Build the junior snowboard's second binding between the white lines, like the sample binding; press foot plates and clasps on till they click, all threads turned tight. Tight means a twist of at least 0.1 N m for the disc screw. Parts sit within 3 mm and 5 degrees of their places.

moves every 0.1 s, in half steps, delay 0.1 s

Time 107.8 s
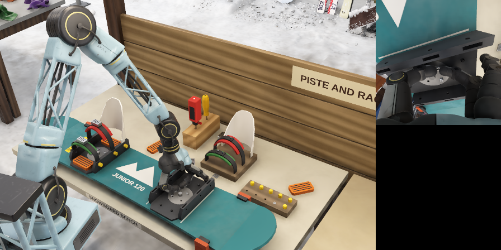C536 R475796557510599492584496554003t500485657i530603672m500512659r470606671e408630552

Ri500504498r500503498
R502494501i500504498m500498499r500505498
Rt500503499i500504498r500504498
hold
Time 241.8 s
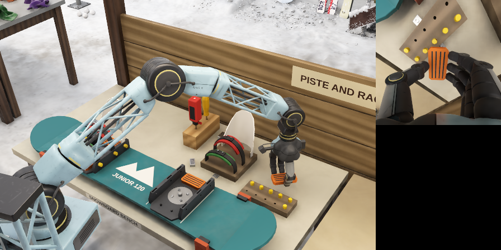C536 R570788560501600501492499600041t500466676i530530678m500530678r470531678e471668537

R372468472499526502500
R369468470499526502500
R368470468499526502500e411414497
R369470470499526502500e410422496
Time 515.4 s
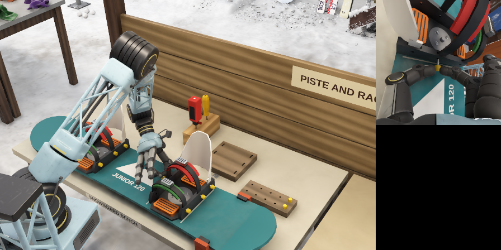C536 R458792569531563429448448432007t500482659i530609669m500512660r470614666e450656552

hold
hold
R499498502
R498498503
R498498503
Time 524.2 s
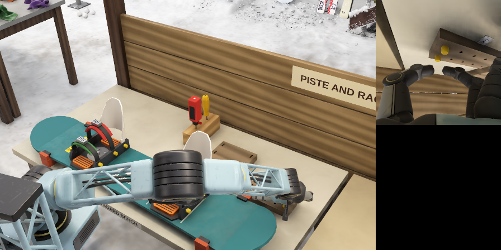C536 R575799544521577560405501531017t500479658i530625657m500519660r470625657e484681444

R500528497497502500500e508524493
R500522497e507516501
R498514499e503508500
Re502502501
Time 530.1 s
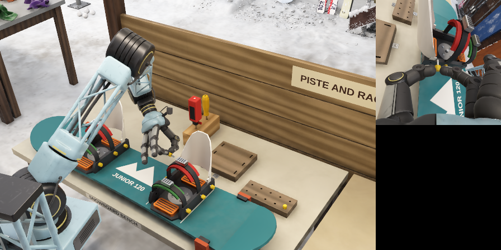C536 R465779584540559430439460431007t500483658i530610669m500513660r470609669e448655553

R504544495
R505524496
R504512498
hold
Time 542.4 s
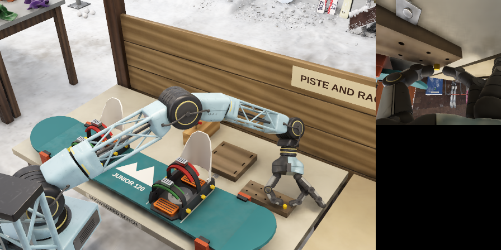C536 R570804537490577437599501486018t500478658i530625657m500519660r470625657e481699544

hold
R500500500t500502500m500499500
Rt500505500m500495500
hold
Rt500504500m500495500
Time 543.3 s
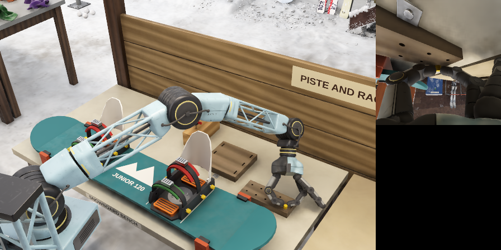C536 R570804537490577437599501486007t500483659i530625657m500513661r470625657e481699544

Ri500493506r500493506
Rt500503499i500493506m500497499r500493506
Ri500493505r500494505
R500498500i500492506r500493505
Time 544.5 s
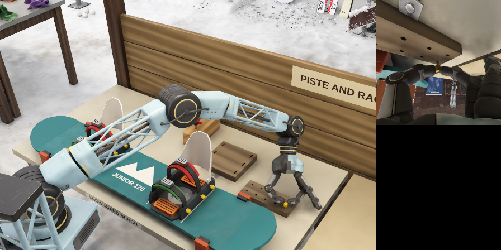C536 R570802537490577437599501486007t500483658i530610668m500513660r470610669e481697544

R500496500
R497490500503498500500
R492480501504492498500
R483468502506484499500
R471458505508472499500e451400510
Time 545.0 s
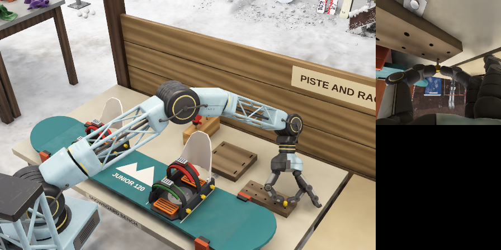C536 R569799537493578438599501489007t500483658i530610668m500513660r470610669e480693544

R464452505512464497500e430380519
R455448506514458498500e414374522
R451446505516454499500e409378516
R449448504516452499500e407384506
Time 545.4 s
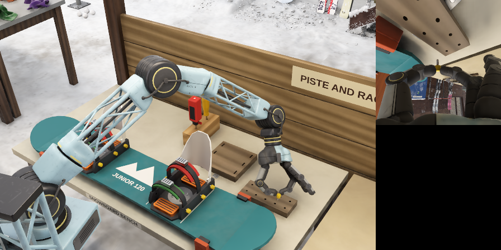C536 R562790538509583445599500516007t500483658i530610668m500513660r470610669e467672547

R446446504517448501500e406388493
R444444504519444505500e408392479
R442442503521444506500e414396461
R442442503519444508500e424404444
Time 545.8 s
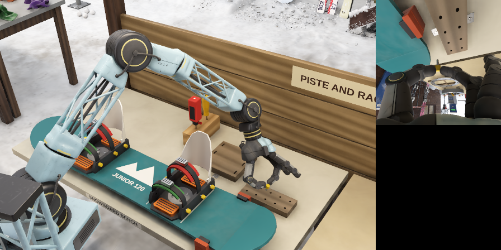C536 R551779540526589462586497552007t500483658i530610668m500513660r470610669e448648546

R444442504518444509500e440410421
R448446502517446511500e459422400
R453450502516450512500
R455452503515450514500e473446401
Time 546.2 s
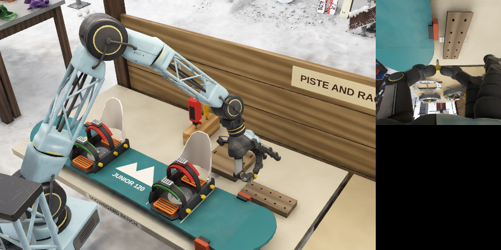C536 R540768541532594485560492580007t500483658i530610668m500513660r470610669e435630531

R454452504512450514500e470456418
R455450506512450514500e470464428
R454450507512450517500e475470428
R452448506510448520500
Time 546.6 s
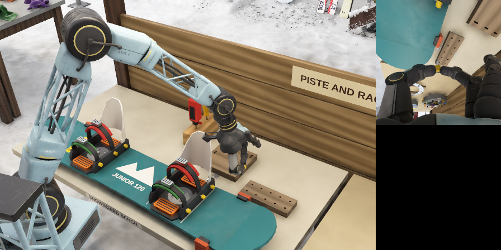C536 R530758542526597503529490595007t500483658i530610668m500513660r470610669e428620514

R448448505508444522500
R444452507509440525500
R440460509508436526500
R440472512504432528500
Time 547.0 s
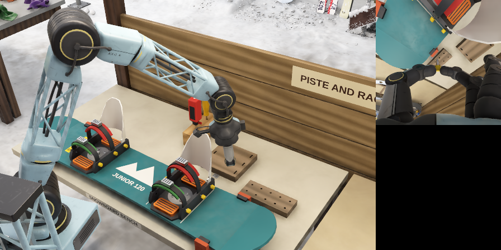C536 R519749543509598515491486599007t500483658i530610668m500513660r470610669e424615502

R439484513501432528500
R439498513496432528500
R440504512495432526500
R437508512490434525500
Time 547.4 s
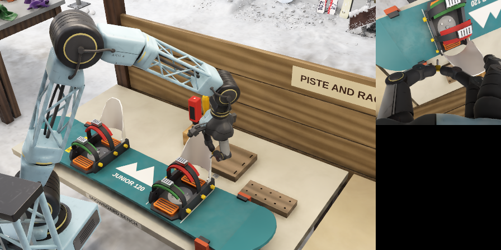C536 R506746546485598512448482584007t500483658i530610668m500513660r470610669e426616498

R436508514488434526500
R435508515484434523500
R437508517481434521500
R434508517479434517500
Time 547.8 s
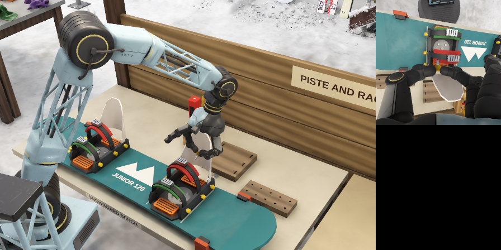C536 R492748548469595493418478553007t500483658i530610668m500513660r470610669e430619502

R434508517478434516500
R432508516477434513500
R432508516475436509500
R432510516474436505500
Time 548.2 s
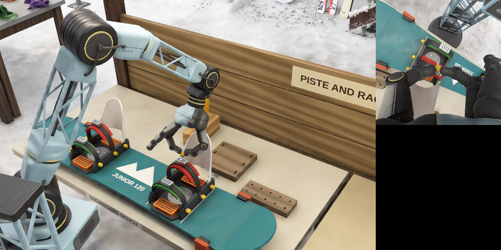C536 R478749550471589465404475515007t500483658i530610668m500513660r470610669e430620510

R429512516475436503500
R428522515474436500500
R428534515475436496500
R428552515476436492500
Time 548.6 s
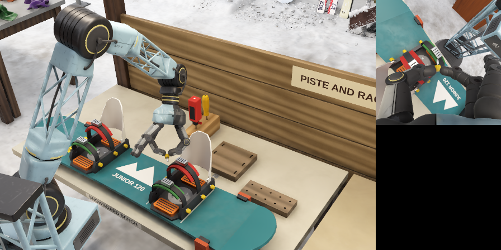C536 R464753552492580441407473476007t500483658i530610668m500513660r470610669e425620518

R428566515477436490500
R427580512480438490500
R429588510483440487500
R439592506487448487500
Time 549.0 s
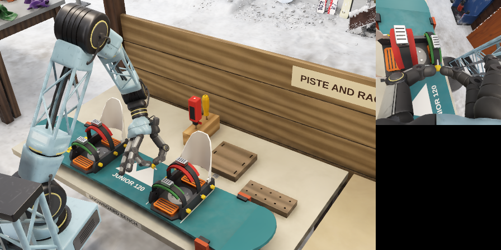C536 R451767554526570433424472441007t500483658i530610668m500513660r470610669e422624532

R452590503491456488500
R472580501495470491500e508552577
R484566498496482495500
R496546495498492499500
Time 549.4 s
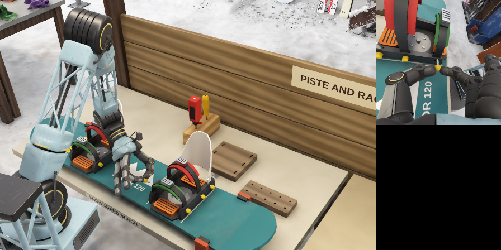C536 R443784555550562439440474424007t500483658i530610668m500513660r470610669e421634551

R502530494
R502514497
R503508500
hold
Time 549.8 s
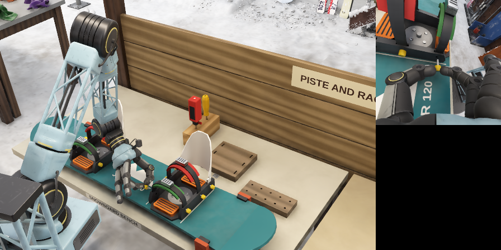C536 R443790554551562440442473423007t500483658i530610668m500513660r470610669e423639557

hold
hold
R504504498502502501500
R508510496503506502500
R511510496
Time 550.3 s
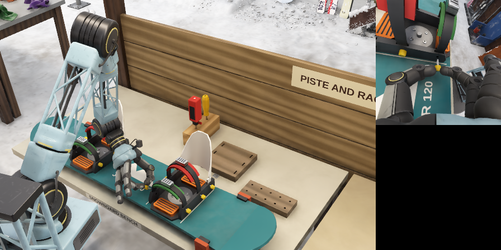C536 R443790554550562440442473423007t500483658i530610668m500513660r470610669e423640557

R508506496
R504502495
hold
hold
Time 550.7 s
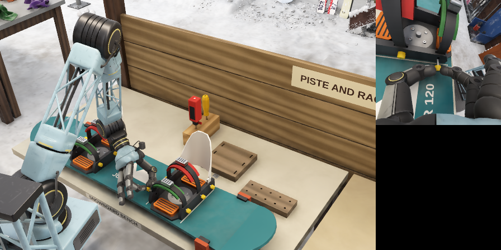C536 R445792553548563440440474424007t500483658i530610668m500513660r470610669e425640556

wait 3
R500500497
R502500497
R504498495
R505498496
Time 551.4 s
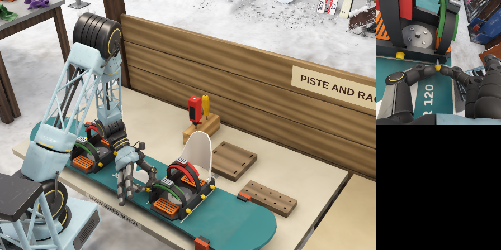C536 R445792553549563440440474424007t500483658i530610668m500513660r470610669e425640556

R505500496
hold
R501500498
hold
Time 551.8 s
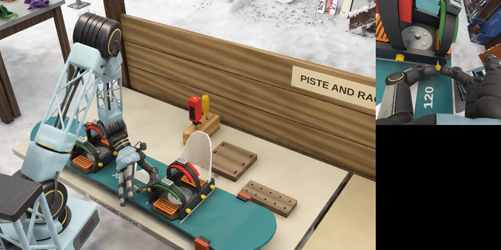C536 R446792552548563440440474424007t500483658i530610668m500513660r470610669e425640556

hold
hold
R502500497
R506500495
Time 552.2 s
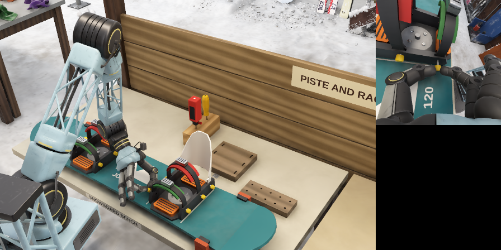C536 R446792552549563440440474424007t500483658i530610668m500513660r470610669e425640556

R512500491
R512500491
R509498492
R506498495
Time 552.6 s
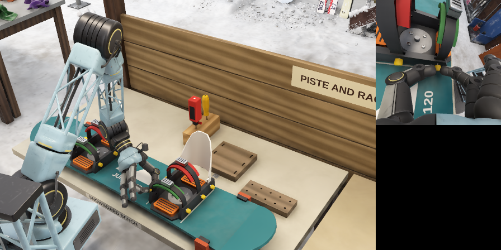C536 R448792550548563440440474424007t500483658i530610668m500513660r470610669e426639555

hold
hold
hold
R501500498
R502500497
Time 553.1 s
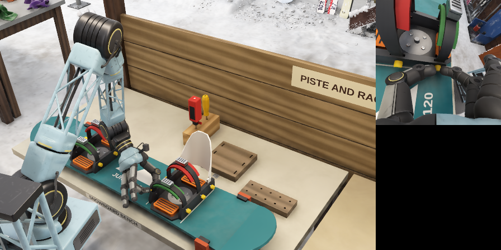C536 R448791550549563440440474424007t500483658i530610668m500513660r470610669e426639554

hold
hold
hold
Rt500501500m500498499
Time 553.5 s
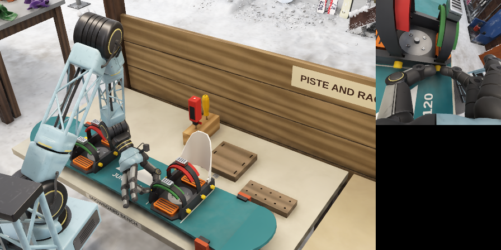C536 R449791550549563440440474424007t500483658i530610668m500513660r470610669e426639554

Rt500500499m500499500
Rt500499500m500501500
hold
Rt500498500m500502500
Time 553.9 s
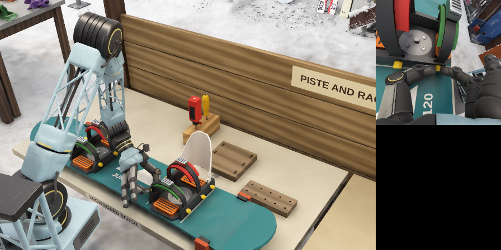C536 R449791550549563440440474424007t500482658i530610668m500513660r470610669e426639554

Rt500498500m500502500
Rt500495500m500505500
Rm500504500
hold
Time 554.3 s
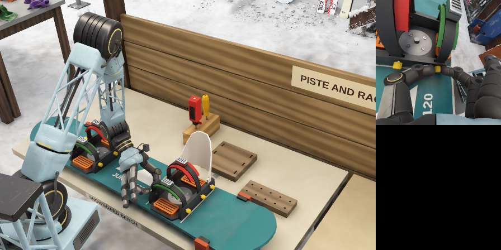C536 R449791550549563440440474424014t500480658i530610668m500517660r470610669e426639554

hold
R499498502
R496496502
R495486504t500501500i500504497m500501500r500504497
R494468505i500509493r500509493
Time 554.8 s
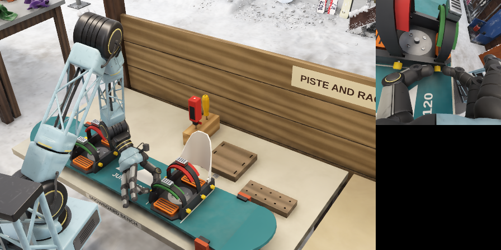C536 R448791550549563440440474424018t500477658i530610668m500518660r470610669e426639554

R495446506502500501500t500498500i500512492m500503500r500512491
R499422504502498501500t500495500i500509493m500506500r500510492
R510408500504496501500t500497500i500507495m500503500r500507494
R522400494507494501500t500495500i500504497m500505500
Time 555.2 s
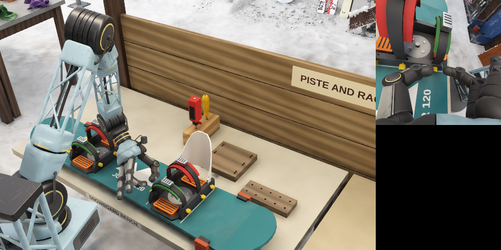C536 R448781551549564441441474424021t500477658i530620660m500521660r470621661e421631546

R535402491510492500500t500493500m500506500r500503498
R546408490511488499500t500490500m500510500
R553414488514486498500t500489503m500511503
R559418485517486498500t500488508m500512508
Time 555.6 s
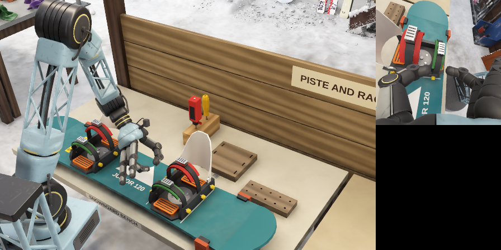C536 R453764550551568447445478419032t500471658i530625657m500526660r470624657e409616526

R565418485518484499500t500488513m500512513
R568422484520482500500t500489515m500509513
R568428484520482498500t500489511m500511510
R559436485520486498500t500490506m500511505
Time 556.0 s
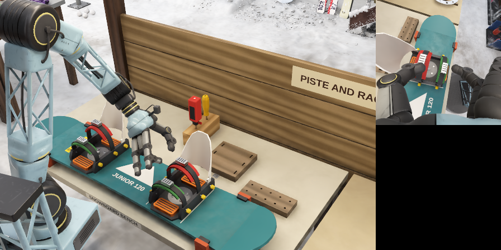C536 R465747548556573461454488412061t500458667i530624657m500542671r470625657e394608504

R544454489514490498500t500489502m500512502
R528468494508492499500t500489500m500511500
R514484498t500488499m500511500
R504492501t500490499m500509500
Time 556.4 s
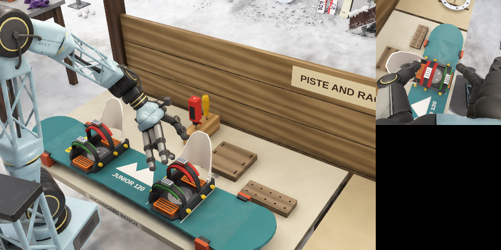C536 R477735545560577476463500407091t500442676i530624657m500556678r470625657e383605494

Rt500493500
hold
hold
Rm500501500
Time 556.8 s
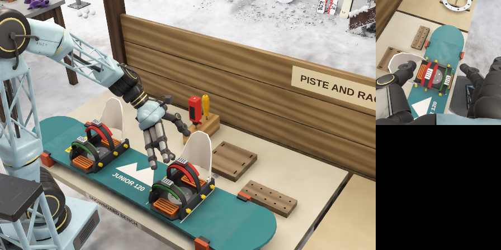C536 R477734545560576477464500407109t500433676i530624657m500565678r470625657e382605493

hold
hold
R495506504500502500500t500504500m500497500
R490516510498504499500t500507500m500494500
R481530518494508498500t500511500m500491500
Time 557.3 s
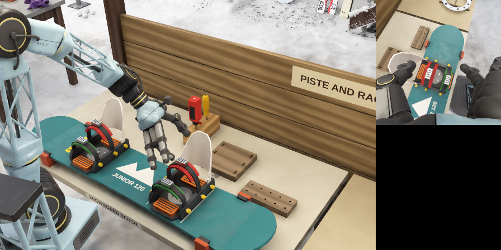C536 R476735546560576476463500407108t500433676i530624657m500564678r470625657e383605493

R472546526492510497500t500510500m500489500
R462560536491514495500t500508500m500488500
R454572540491518495500t500505500m500488498
R453576544488518496500t500505500m500488493e592538599
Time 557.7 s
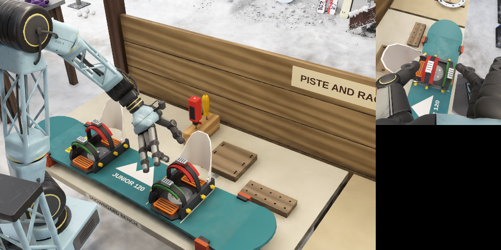C536 R471743550560574469457497410087t500443676i530624657m500553678r470625657e393607503

R453578544488518496500t500506500m500488488
R454580540490516497500t500508498m500489485
R456584537490516497500t500510493m500490489
R463588532491514498500t500511488m500490494
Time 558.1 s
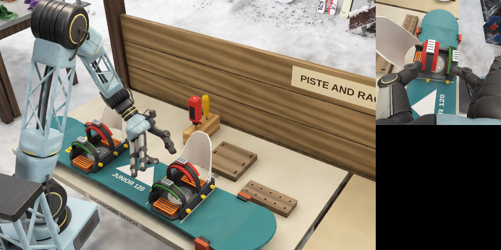C536 R460761559557569454444491418062t500450675i530624657m500536664r470625657e410616524

R468592528492512497500t500511484m500490498
R474590523494510498500t500511487m500494499
R478584518496508499500t500509492m500494499
R486572512497506500500t500506497m500495499
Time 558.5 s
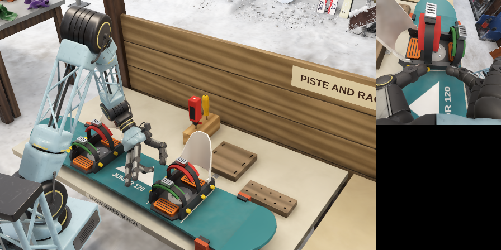C536 R454777564554565446438488423040t500463661i530624657m500526661r470625657e420631546

R489558507500504500500t500505500m500496500e527548546
R495540504500502500500t500504501
R500526500t500505501
R501516498t500502501
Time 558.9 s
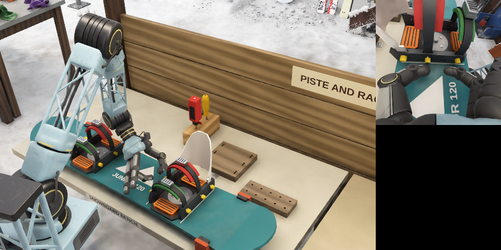C536 R452790566552563443435487425028t500471658i530624657m500522660r470625657e426641557

R501508498t500502499i500498501m500497498r500497503
Rt500502500i500500499m500499500r500500499
Rt500501500i500501499m500499500
Rt500502499i500498502m500498499r500499501
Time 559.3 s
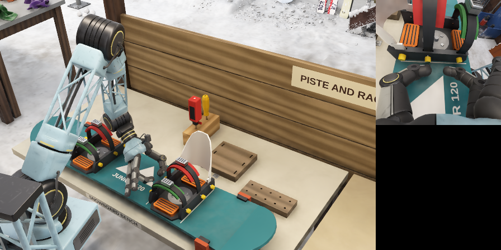C536 R453791566552564443435487425024t500473658i530623658m500520659r470623659e426642558

R500500500t500502500i500501499m500501500r500503497
Rt500503500r500505496
R502504497i500502498m500502501
R505510496
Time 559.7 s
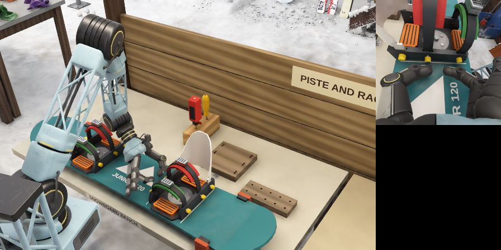C536 R453791566552564443435487425022t500475658i530624657m500521659r470623659e426642558

R508514493r500501499
R512516491
R512510491
R509504492
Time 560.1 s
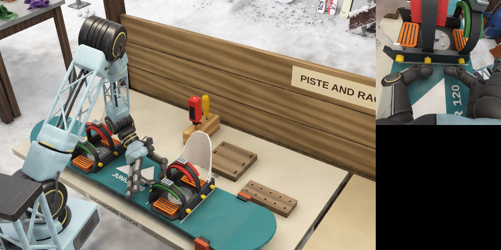C536 R454794564552564443435487425022t500476658i530625657m500521660r470625657e428644559

R504498495
R502498497
hold
hold
